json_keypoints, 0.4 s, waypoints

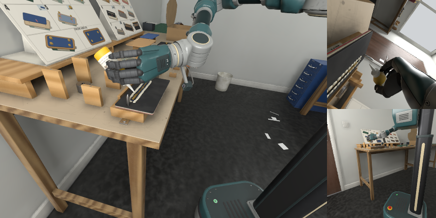R 568 -191 921, 90 -40 -18, 39 92 -4, 34, tips 15 20 124, 21 69 125, 4 70 125, -13 66 121, -28 66 109. Base. Camera 533 197 1075, -20 -80 -57, -98 19 8
{"arm": {"points": [459.8, -143.9, 943.2, 557.1, -216.2, 922.4, 578.4, -166.7, 920.0], "thumb": [14.6, 20.4, 124.1], "index": [20.7, 68.7, 125.3], "middle": [3.7, 70.0, 124.7], "ring": [-12.6, 65.8, 120.8], "little": [-27.8, 66.3, 108.9]}, "base": [0.0, 0.0, 0.000]}

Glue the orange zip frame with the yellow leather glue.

{"arm": {"points": [434.4, -215.2, 976.7, 540.4, -267.2, 947.9, 552.4, -230.5, 951.9], "thumb": [14.1, 34.6, 121.2], "index": [20.3, 61.1, 124.2], "middle": [3.8, 67.0, 123.7], "ring": [-12.4, 63.3, 120.0], "little": [-27.6, 66.9, 108.9]}}
